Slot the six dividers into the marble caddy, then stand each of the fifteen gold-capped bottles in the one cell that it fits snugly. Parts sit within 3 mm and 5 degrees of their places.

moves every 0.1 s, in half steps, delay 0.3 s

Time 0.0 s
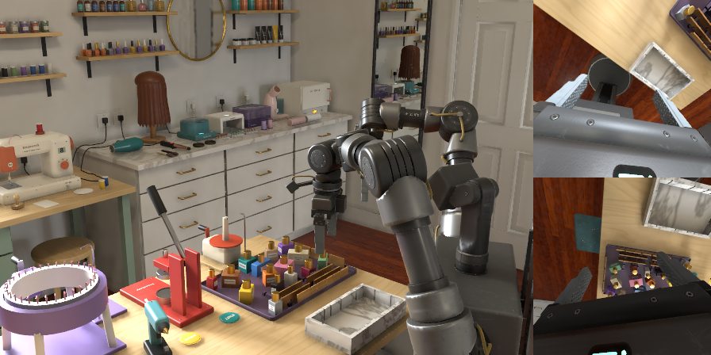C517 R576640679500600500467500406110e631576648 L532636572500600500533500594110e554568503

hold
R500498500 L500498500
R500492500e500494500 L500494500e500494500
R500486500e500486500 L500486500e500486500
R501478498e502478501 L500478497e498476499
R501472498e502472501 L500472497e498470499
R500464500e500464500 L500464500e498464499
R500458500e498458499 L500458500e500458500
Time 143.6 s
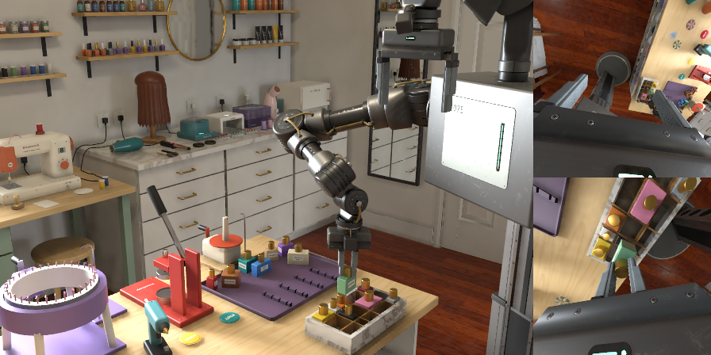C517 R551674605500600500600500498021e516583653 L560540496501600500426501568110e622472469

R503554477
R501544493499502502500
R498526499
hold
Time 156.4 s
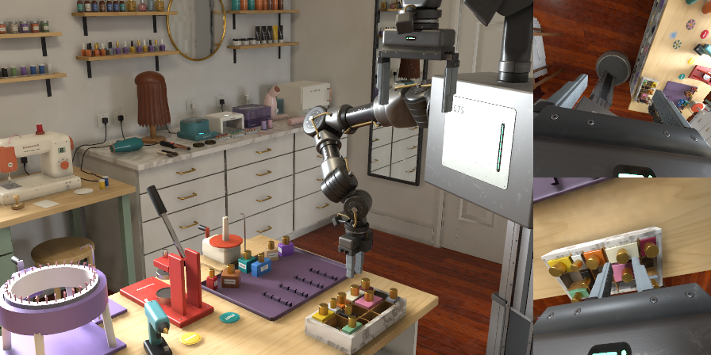C517 R560687636499600501568500573033e541586688 L561540496501600500426500568110e622472469

R419504576506524505500
R417510577506522505500
R417514577506522505500
R417516577507522503500
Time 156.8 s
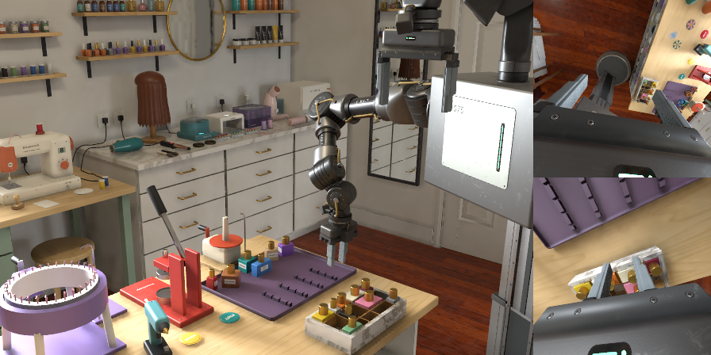C517 R546684649496600505580500560036e545577695 L560540496501600500426500568110e622472469

R419518576507522503500
R419520576507520503500
R419520576506520505500
R420520574507520503500e478506482
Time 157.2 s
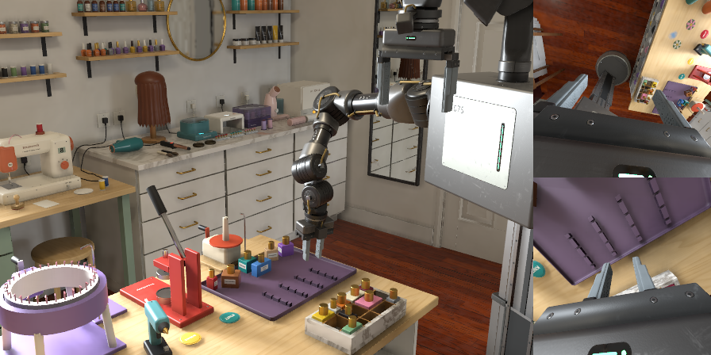C517 R529687665495599511588500547036e549573698 L561540496500600500426500568110e622472469

R419520576507522503500e469508475
R419518576507524503500
R421518575507524503500
R424514572509526502500
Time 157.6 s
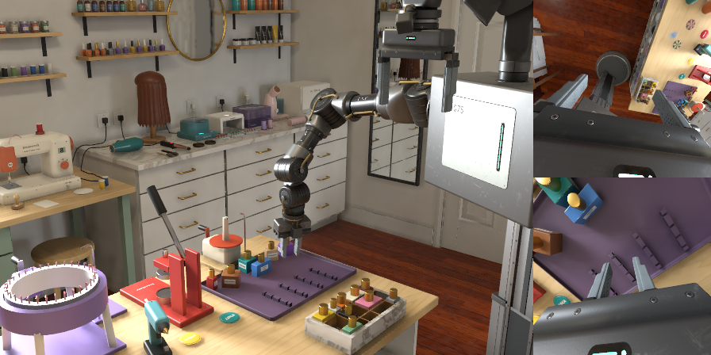C517 R513691680495599516594500534036e546574696 L561540496500600500426500568110e622472469

R431512563509524502500
R450508547509522502500
R472504529507516501500
R488500511504510501500
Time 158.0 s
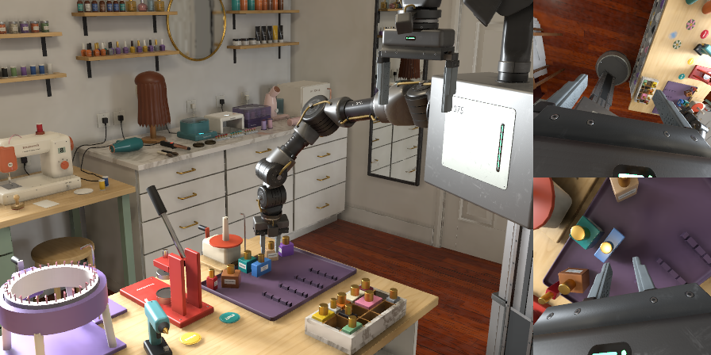C517 R496695696497598522599500516036e539579689 L560540496500600500426500568110e622472469

hold
R502498501502500501500
hold
hold
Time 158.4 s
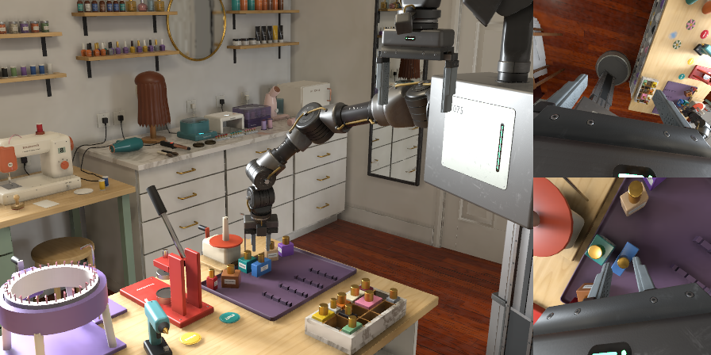C517 R491695701499597525600500506036e534583683 L560540496501600500426500568110e622472469

R502520501
R502538501
R501544498
R500536500
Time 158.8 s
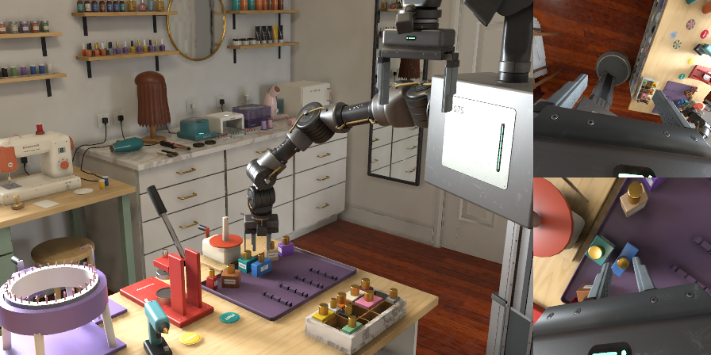C517 R491696701498597526600500507036e535583683 L560540496501600500426500568110e622472469

R500526500
R500512500
R501504498
hold
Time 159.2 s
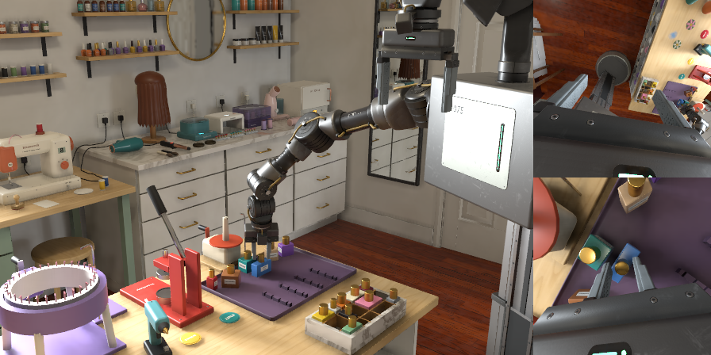C517 R491704701498597526600500507036e533589679 L560540496501600500426500568110e622472469

hold
R500500500500500500464
hold
hold
hold
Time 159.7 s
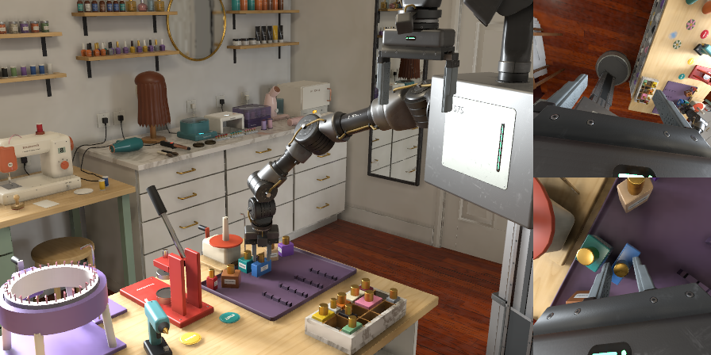C517 R491705701498597526600500507036e533591678 L560540496501600500426500568110e622472469

R500494500
R500474500
R500452497
R506432489
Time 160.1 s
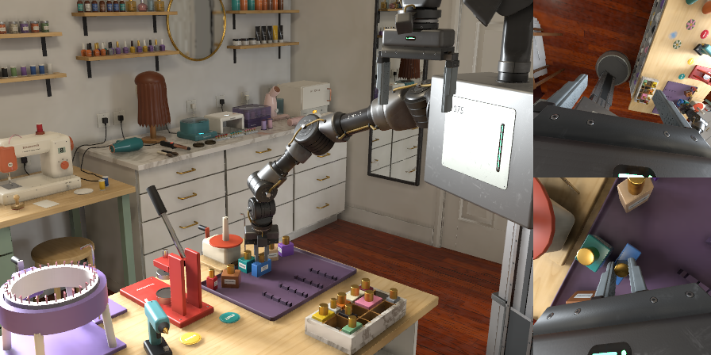C517 R491705701498597526600500507021e533591678 L560540496501600500426500568110e622472469

R512424476
R525428453
R538440430e519452531
R552452413e515466523
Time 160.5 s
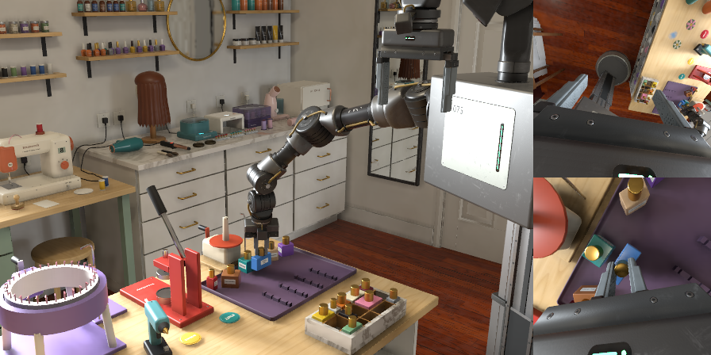C517 R491697700498597526600500507021e535584683 L560540496501600500426501568110e622472469

R562464406e507480511
R569476404e502490504
R574482405
R580486407
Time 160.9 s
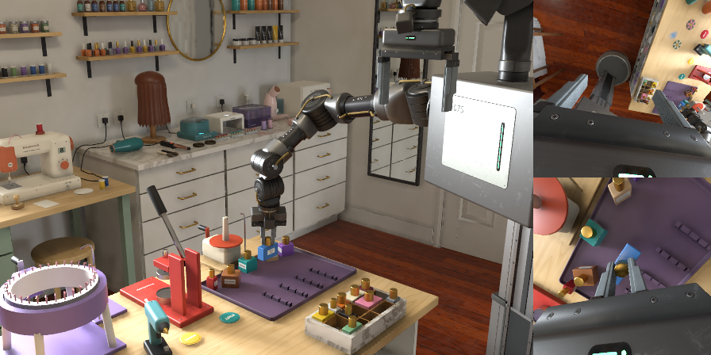C517 R498684688498597526600501507021e539574690 L560540496501600500426501568110e622472469

R580488410
R584492411
R586494412
R588496417e455518448
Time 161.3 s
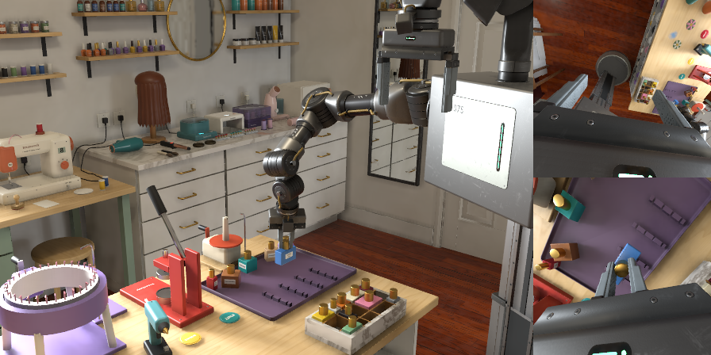C517 R513679669498597526600501507021e539573690 L560540496501600500426501568110e622472469

R589496418e441514427
R591496422e432514406
R594498424501502498500e428524383
R597500427e427532354
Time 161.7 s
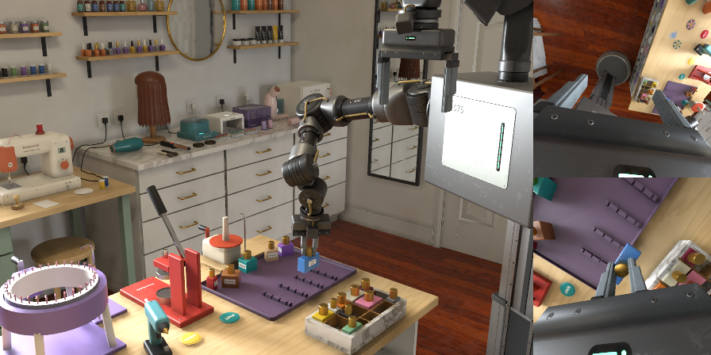C517 R530678651498597526600501507021e533577683 L560540496501600500426501568110e622472469

R599500431e435540325
R602504433e452550295
R603508439e480560273
R598512448e512564274
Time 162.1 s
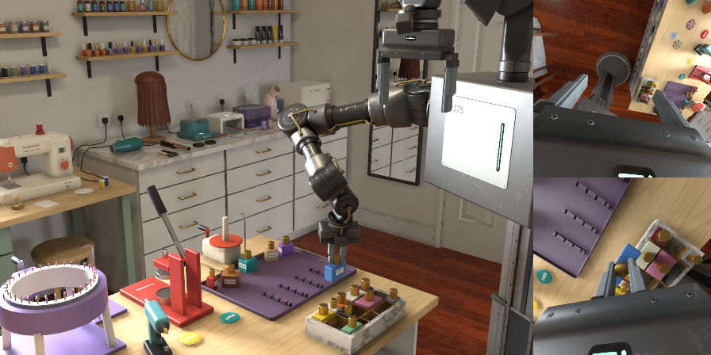C517 R549678636498597526600501506021e519582660 L560540496501600500426501568110e622472469

R588516458e539566305
R564524472e543558383
R537532486e529542457
R515540497e514530508
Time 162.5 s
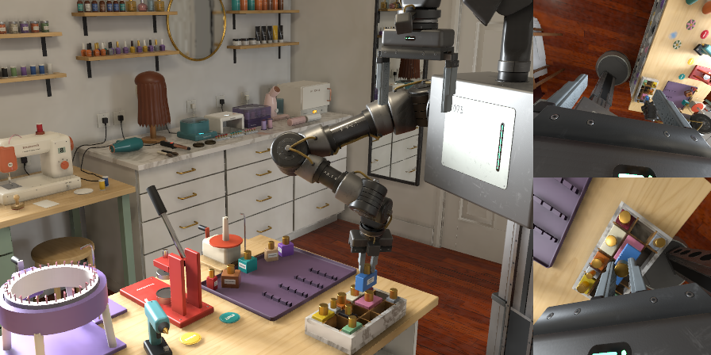C517 R570679623498597526600500506021e514594615 L560540496501600500426501568110e622472469

R504540501e505524529
R499526502e500512526
Re498504512
hold
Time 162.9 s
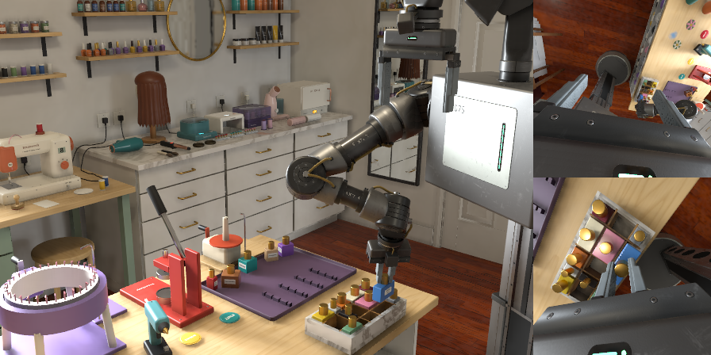C517 R579685619498596526600500506021e521603601 L561540496500600500426500568110e622472469

hold
hold
R500510500500504500500
R501520498500506500500
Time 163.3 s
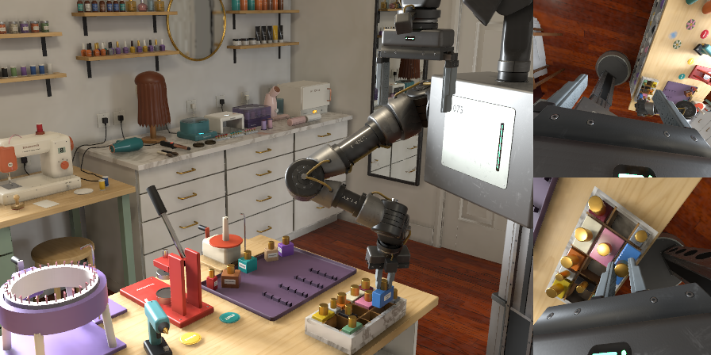C517 R579689619498597526600500506021e521605604 L560540496501600500426501568110e622472469

R501528498
R501530498
R500536500
R501540498e509524540
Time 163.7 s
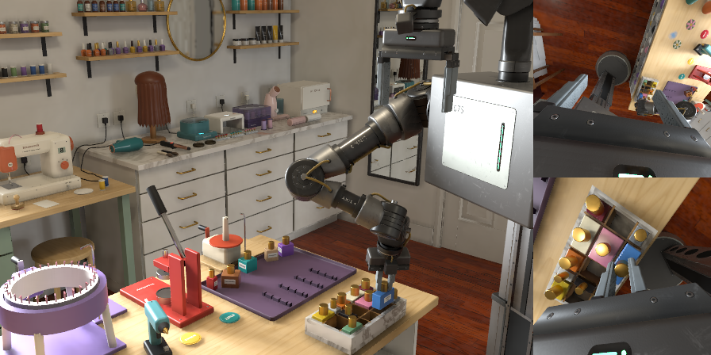C517 R579691619499596526600500504021e521606606 L560540496501600500426500568110e622472469

R503534500e511524544
R501524498e510520536
R501514498
hold
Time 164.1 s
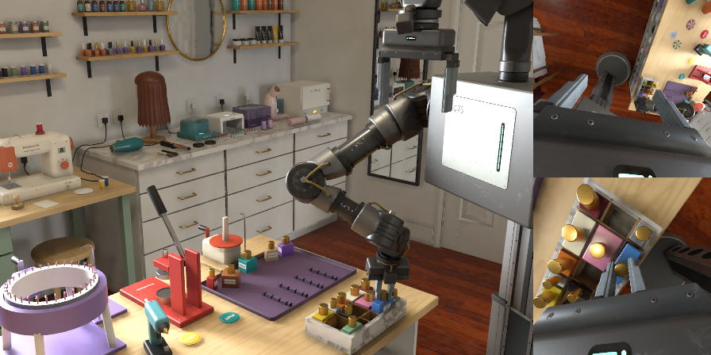C517 R579698619499596527600500504021e523610612 L560540496501600500426500568110e622472469

hold
hold
hold
R501500498498502499510
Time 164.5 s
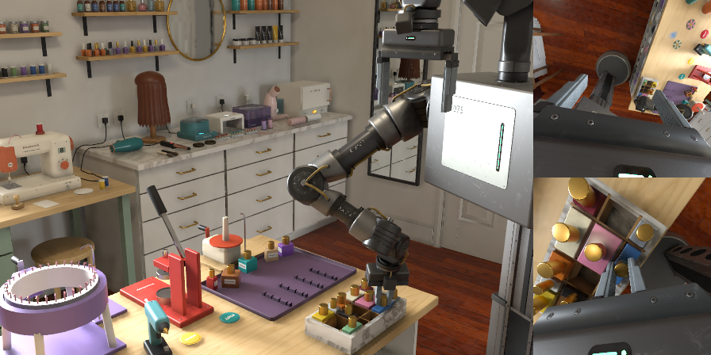C517 R579702619499596526600500504021e524613617 L560540496501600500426501568110e622472469

R501500498498502499508
hold
R500498500
R500486500
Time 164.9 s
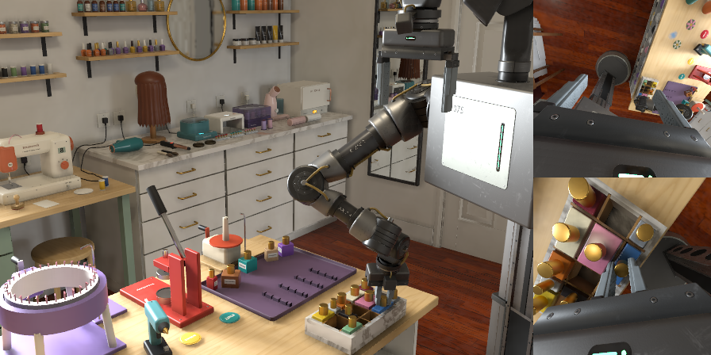C517 R579702619499596526600500504021e524612617 L560540496501600500426500568110e622472469

R500464500
R500442500502498501500
R497428500502496501500e483460425
R488428506500494500500e478444428
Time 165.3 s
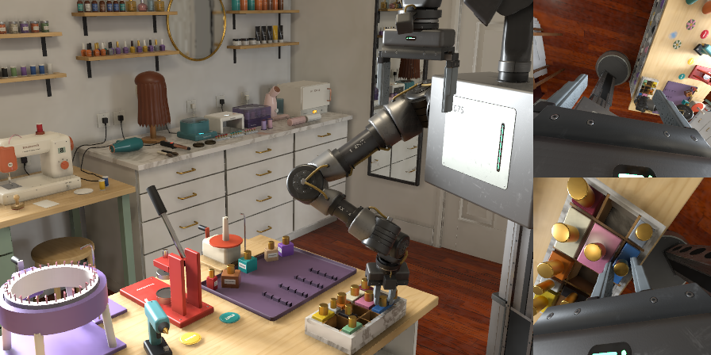C517 R579701619499597526600500503029e524612617 L561540496501600500426500568110e622472469

R472440516500490500500
R448454530503484500500
R421470544503480500500
R402484555500480500511
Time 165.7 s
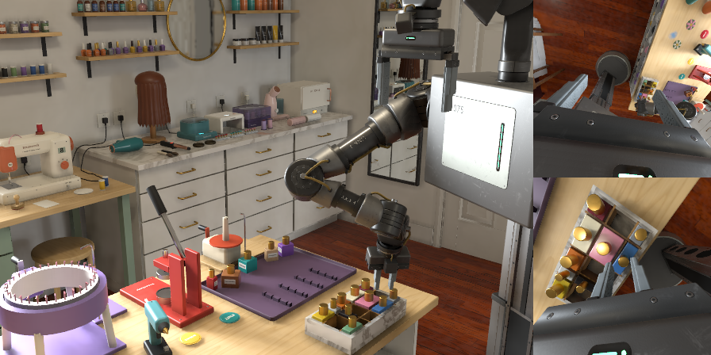C517 R578688619499597525600500505029e520604606 L561540496501600500426500568110e622472469

R397496558498480499500
R395504557498480499500e522436705
R395508554499480502500e548458693
R396510555499480502500e563472664
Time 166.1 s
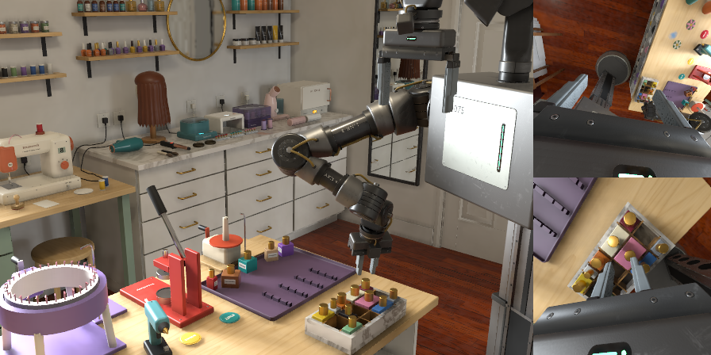C517 R564681627495596526598500518030e513590625 L560540496500600500426500568110e622472469

R399514555500482500500e562482630
R395516557500482500500e556484596
R396518555499482502500
R395520557499482502500
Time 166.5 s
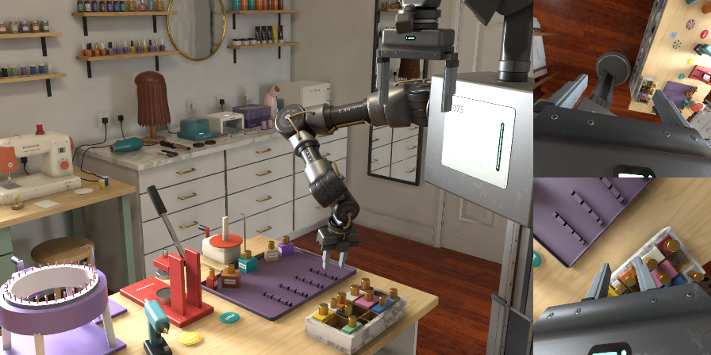C517 R542682638492597525595500531040e520580663 L560540496500600500426500568110e622472469

R398520554499482502500
R396520553500482500500
R398520554500482500500
R399520552499482502500e493498492
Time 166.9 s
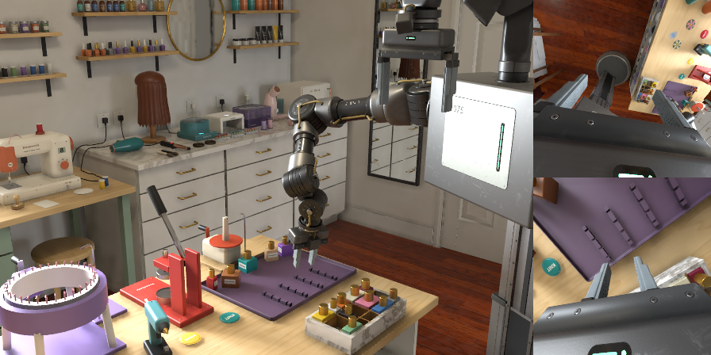C517 R521686650490597524591499542040e529576679 L560540496501600500426500568110e622472469

R399520552500482503500
R397518551500480503500
R397518551500480500500
R399516549500480500500e484532466
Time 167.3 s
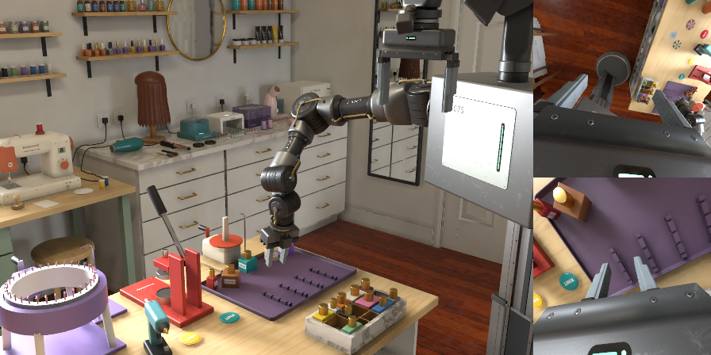C517 R500690662487597522585499552040e530575681 L561540496500600500426500568110e622472469

R404516549500478500500
R421512541502480501500
R443506526500482503500
R469504513500486500500
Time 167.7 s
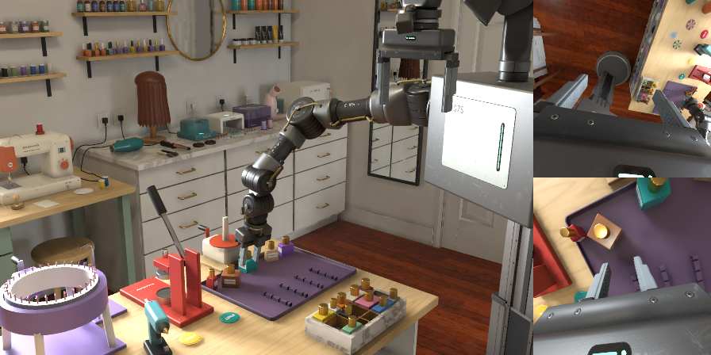C517 R479694672484597520577500564040e527579675 L560540496500600500426500568110e622472469

hold
R498500499
R501500498
hold
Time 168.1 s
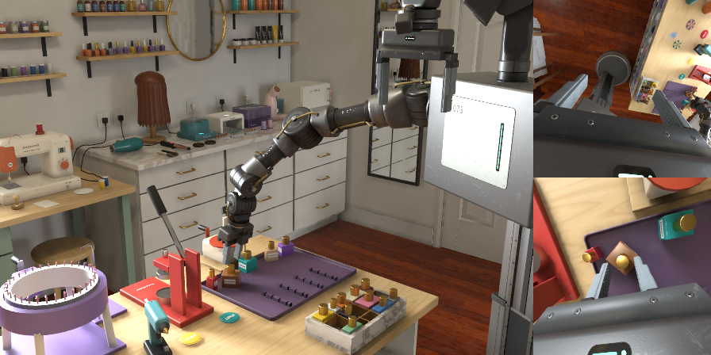C517 R466695679482597517569500573040e524584668 L560540496501600500426500568110e622472469

R500504500
R500520500
R502538501500500503500
R503544500
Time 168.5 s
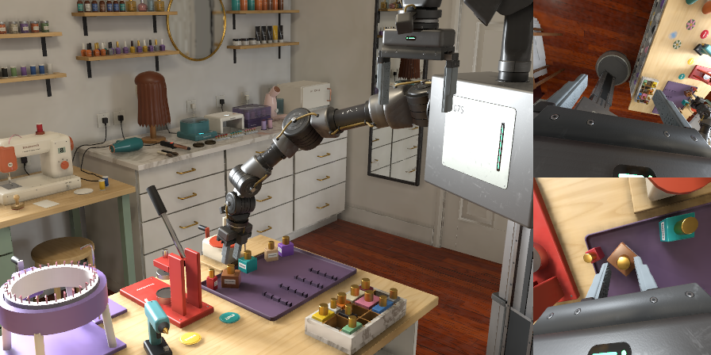C517 R466695679482597517568500573040e524585668 L560540496501600500426500568110e622472469

R502538501
R500524500500500500500
R500512500
hold
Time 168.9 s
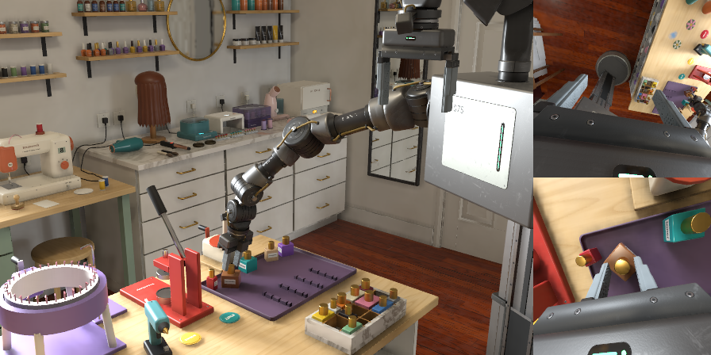C517 R466702679481597518568500573040e524590665 L560540496501600500426500568110e622472469

hold
hold
R500500500500500500460
hold
